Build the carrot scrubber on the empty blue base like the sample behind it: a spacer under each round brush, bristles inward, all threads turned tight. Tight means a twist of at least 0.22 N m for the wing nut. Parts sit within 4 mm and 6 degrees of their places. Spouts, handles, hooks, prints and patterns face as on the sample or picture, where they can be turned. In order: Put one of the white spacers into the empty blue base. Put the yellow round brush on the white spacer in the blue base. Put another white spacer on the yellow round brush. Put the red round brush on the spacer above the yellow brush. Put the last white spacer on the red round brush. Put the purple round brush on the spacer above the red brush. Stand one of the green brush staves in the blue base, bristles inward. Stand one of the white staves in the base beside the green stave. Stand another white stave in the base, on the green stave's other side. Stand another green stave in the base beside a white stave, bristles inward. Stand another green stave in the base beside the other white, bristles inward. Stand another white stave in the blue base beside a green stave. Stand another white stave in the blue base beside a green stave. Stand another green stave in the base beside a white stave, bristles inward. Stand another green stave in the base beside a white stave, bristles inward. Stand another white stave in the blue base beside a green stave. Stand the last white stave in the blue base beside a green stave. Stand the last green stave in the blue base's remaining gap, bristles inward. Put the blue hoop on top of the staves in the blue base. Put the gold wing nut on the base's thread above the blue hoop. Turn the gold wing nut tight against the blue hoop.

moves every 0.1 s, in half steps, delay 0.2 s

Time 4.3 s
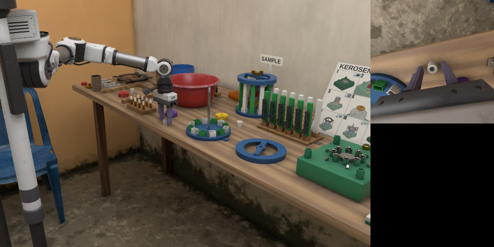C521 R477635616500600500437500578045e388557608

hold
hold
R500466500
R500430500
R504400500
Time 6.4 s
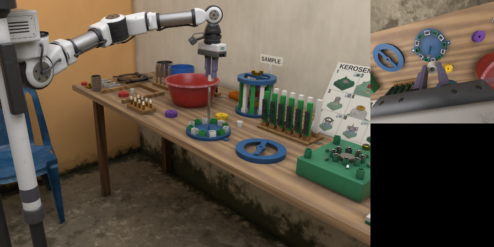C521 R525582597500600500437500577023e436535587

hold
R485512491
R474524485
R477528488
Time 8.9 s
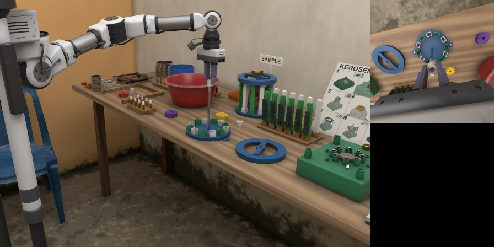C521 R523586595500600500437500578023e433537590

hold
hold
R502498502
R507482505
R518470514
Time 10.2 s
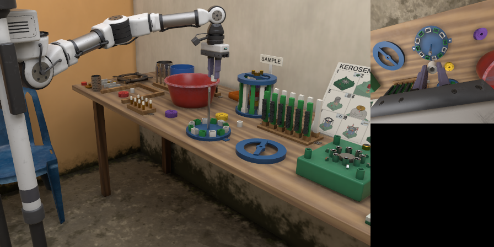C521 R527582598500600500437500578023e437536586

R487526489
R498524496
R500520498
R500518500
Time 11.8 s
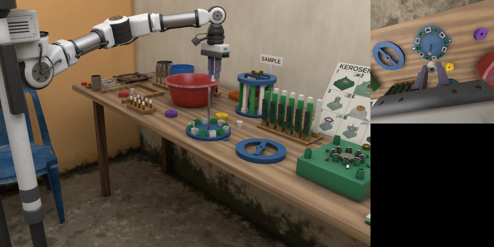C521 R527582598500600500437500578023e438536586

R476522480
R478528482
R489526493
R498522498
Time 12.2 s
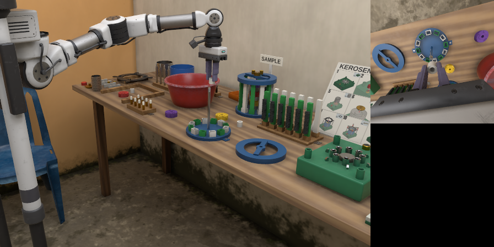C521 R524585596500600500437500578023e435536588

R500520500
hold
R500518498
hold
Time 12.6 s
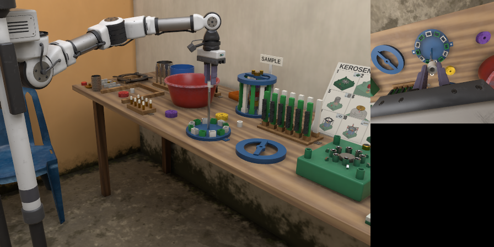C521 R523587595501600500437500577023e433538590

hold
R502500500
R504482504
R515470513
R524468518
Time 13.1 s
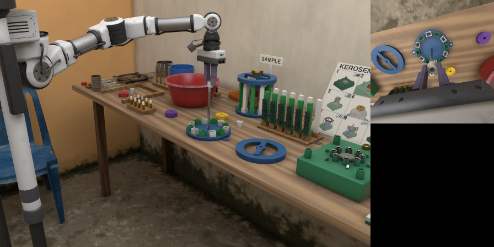C521 R523587595500600500437500577023e433538590

R520482514
hold
hold
hold
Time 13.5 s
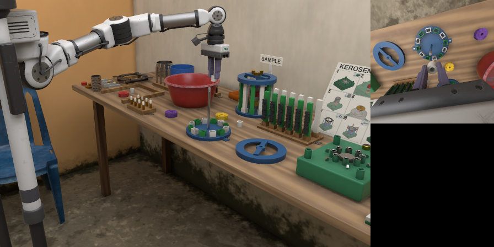C521 R527582598500600500437500578023e438536586

R485510489
R472520483
R474526485e468500523
R489524491
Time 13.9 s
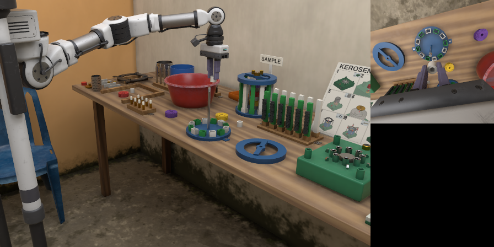C521 R525583597500600500437500578023e436536587

R498524496
R500520500
R500516500
hold
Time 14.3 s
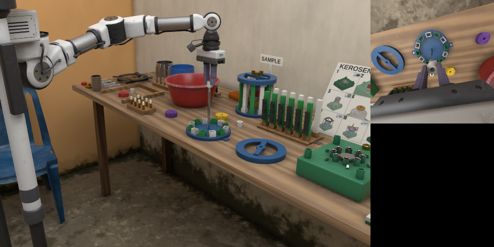C521 R523587595500600500437500578023e432537590

hold
R502498502
R507480505
R517468512
R526468517
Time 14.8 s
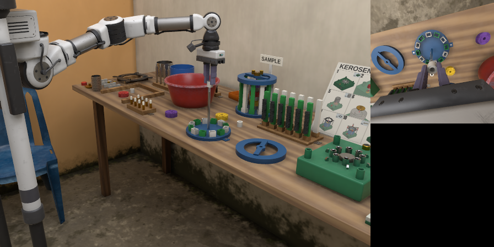C521 R523587595500600500437500577023e432537590

R522484514
hold
hold
hold
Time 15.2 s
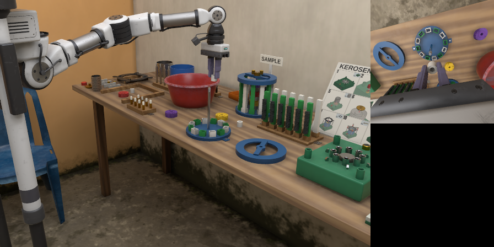C521 R527582598500600500437500578023e438535586

R487510489
R476522478
R476526480
R487524489
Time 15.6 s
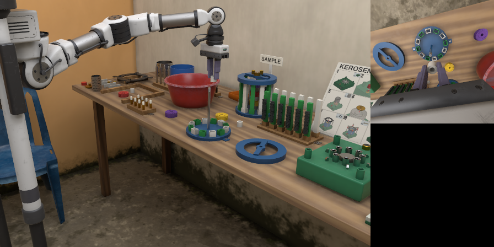C521 R525583597500600500437500578023e437535587

R498524496
R500520498
R500516500
hold
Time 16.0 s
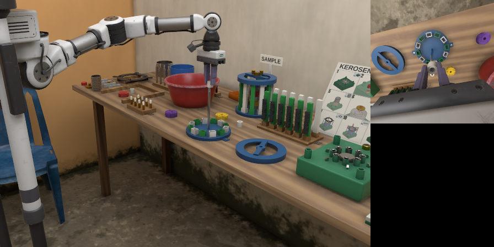C521 R523587595500600500437500577023e432537590

hold
R502496502
R507480505
R518468514
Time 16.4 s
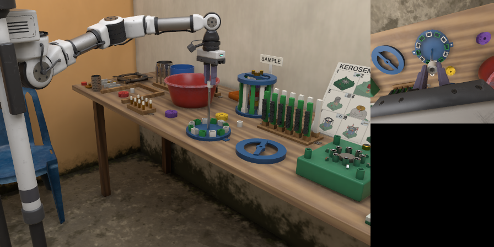C521 R523587595500600500437500577023e432537590

R524468520
R518482516
R509496509
hold
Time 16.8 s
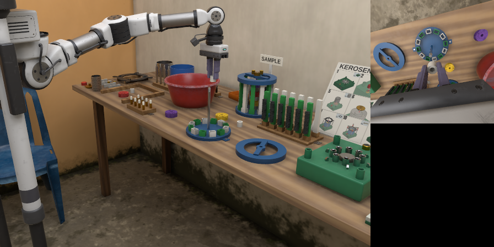C521 R526582597500600500437500578023e436536587

hold
hold
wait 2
R487506487
R476512478
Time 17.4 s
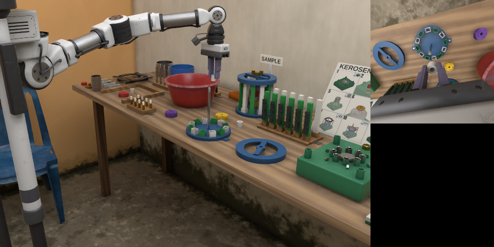C521 R527582598500600500437500578023e438536586

R474516479
R482518484
R491522491
R498520496
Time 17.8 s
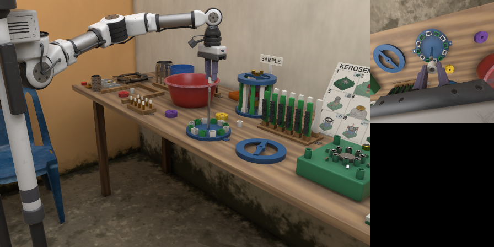C521 R523584595500600500437500578023e433535589

R500516500
R500514500
hold
hold
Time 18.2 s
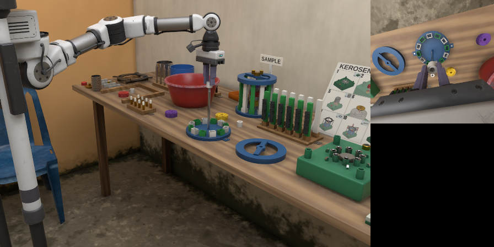C521 R522588594500600500437500578023e432537591

hold
R500514500500500500509
R500530500502500498500
R502538502511498487500
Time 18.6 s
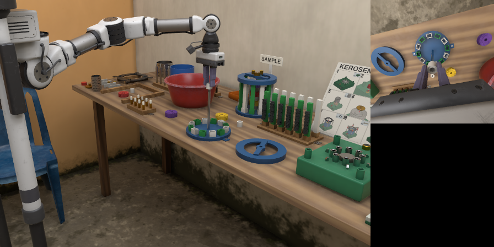C521 R522589594500600500437500578023e431537591

R502536504521498474500
R502536504527500467500
R502538504527500467509
R504540504525500467500
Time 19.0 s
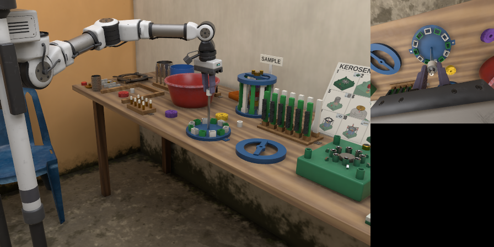C521 R522597594512599510436500577024e426539594

R504540504527500467500
R502542502527498467500
R502544502525498469500
R502552500514500480497
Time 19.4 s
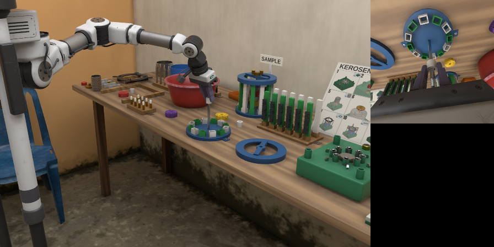C521 R523605595533590528437500577023e417539599

R502560500505500491496
R502564498
R500564498500500500497
R500548500
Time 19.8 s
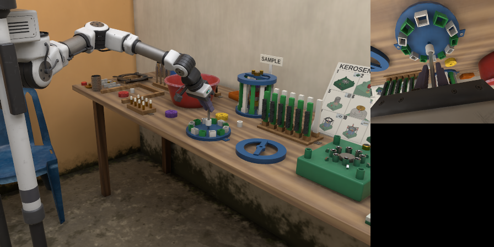C521 R523615595543583535436501577019e414543601

R500524502500500500497
R500504500
R500498500500500500497
R500500500
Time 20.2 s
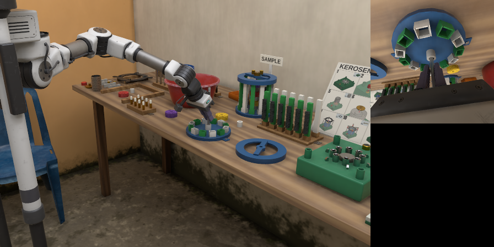C521 R523624594544583535437501577013e415548601

R502500500500500500528
hold
hold
hold
R500500500
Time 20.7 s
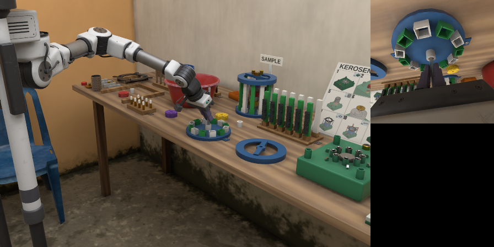C521 R523624594543583535436500577013e416548601

hold
hold
hold
R487476489
R474448479
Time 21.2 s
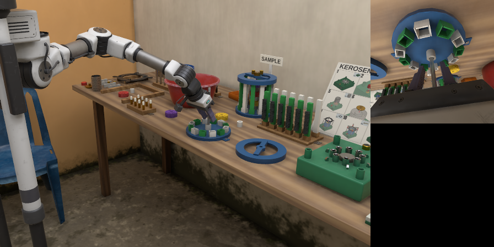C521 R523624594544583535436500577038e416548601

R472416479498502504500
R480404486495502509500
R489402493491500513500
R496406498486500518500
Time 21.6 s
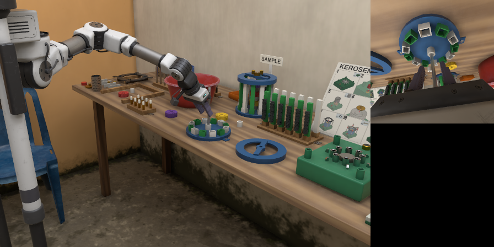C521 R519615591543583535437500577038e412541602

R502406502479500526500
R504406504473500533500
R502420500473502531500
R493440493477502526500
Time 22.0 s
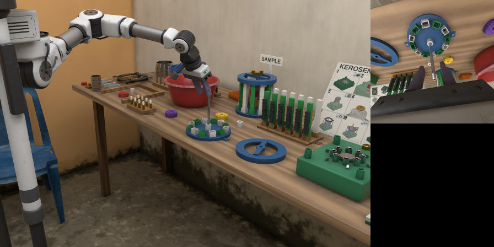C521 R518595591532591527437500577038e412531599

R469468475480500524500
R448488459482500524500
R439500452484500522500
R445502457486500520500
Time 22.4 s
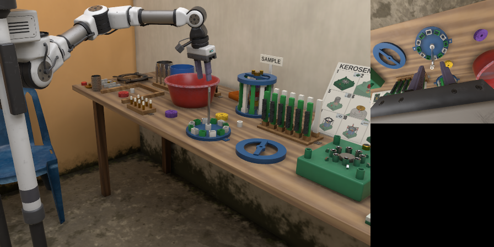C521 R516582589514599510437501577038e418528595

R465502473489498513500
hold
hold
hold
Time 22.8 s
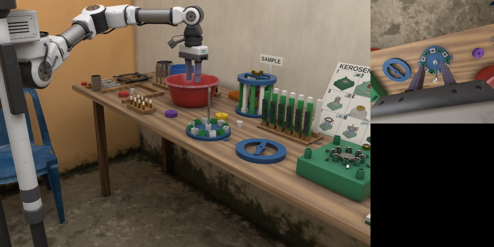C521 R506582580501600500436500577038e416528596

R500500500
B506499502
B517499506
B531498511
B544497515
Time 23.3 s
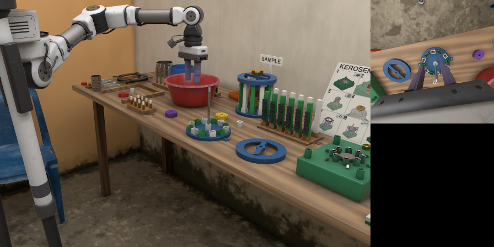C521 R505582581500600500436500577038e416528597

B554496518
B560495521
B565495523
B567495523
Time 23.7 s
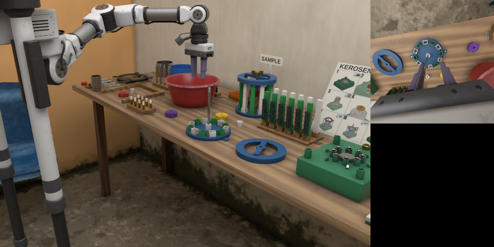C521 R511582595500600500433500575038e423528611

B567496523
B564496522
B558496520
B549496517
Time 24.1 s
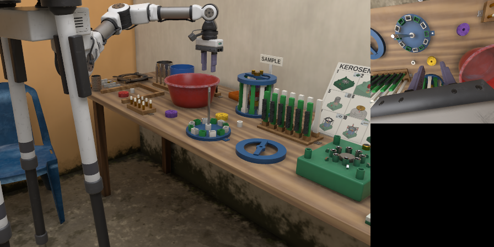C521 R524582628500600500428500570038e433528635

B539497514
B527498510
B514499505
hold
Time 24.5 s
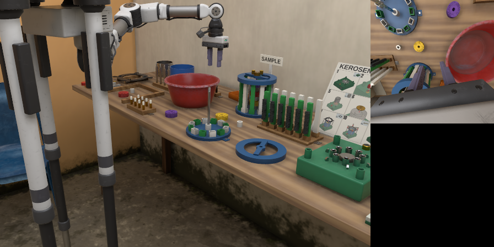C521 R531582652500600499425500566038e440528654

hold
hold
hold
hold
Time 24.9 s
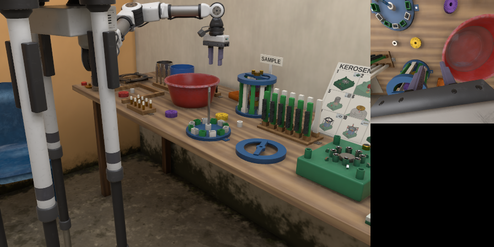C521 R532582656500600500424500565038e441528657

hold
R502500496500500500540
R510504475500498500500
R517512450500494500500
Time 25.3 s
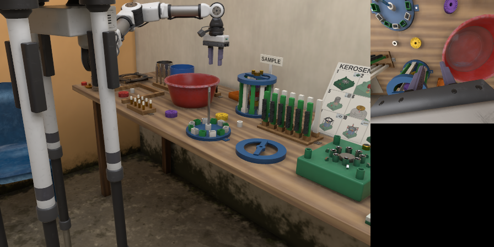C521 R532582656500600500424500565038e441528657

R525530429500492500500
R527552425500492500500
R524574435500494500500
R517588450500494500500
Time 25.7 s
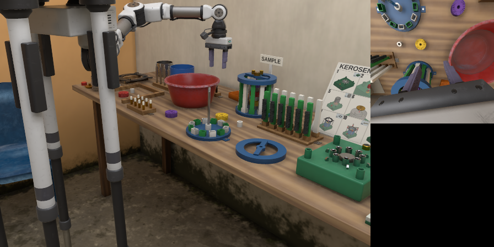C521 R535585647500600500422500563063e445528656

R513598465
R508602475500498500500
R505604485500498500500
R503600492
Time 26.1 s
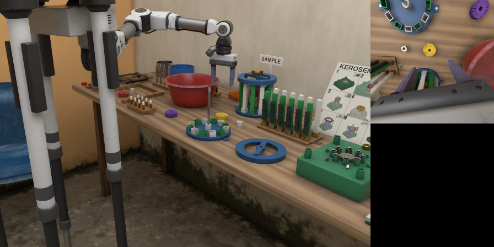C521 R539602637500600500420500559078e451535657

R502586496
R502566498
R500536500
hold
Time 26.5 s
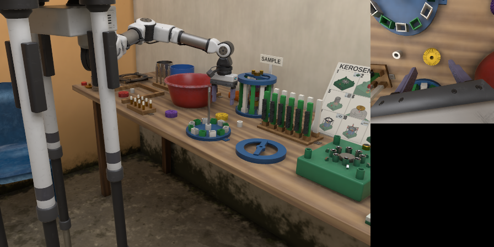C521 R540622634500600500419500559078e454545657

R500500502
hold
R500504500
R498518496
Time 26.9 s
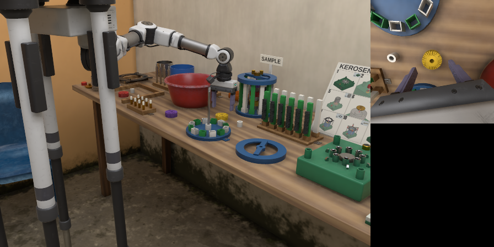C521 R540627634500600500419500559078e455547658

R495534492
R495544492
R498544496
R500528500
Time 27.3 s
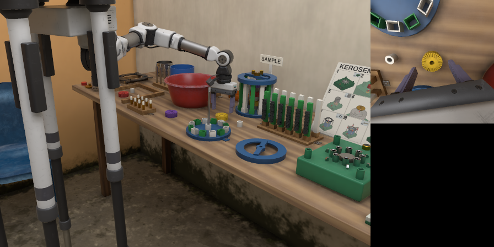C521 R539630634500600500419500559078e455549658

hold
hold
hold
hold
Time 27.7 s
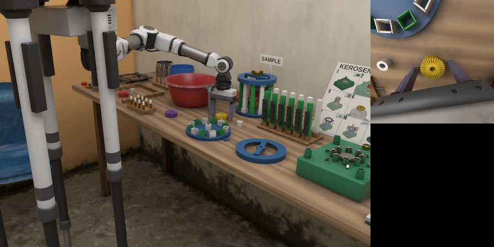C521 R539636633500600500419500559078e456552658

R500500500500500500490
R498500500
hold
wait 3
R500500500500500500460
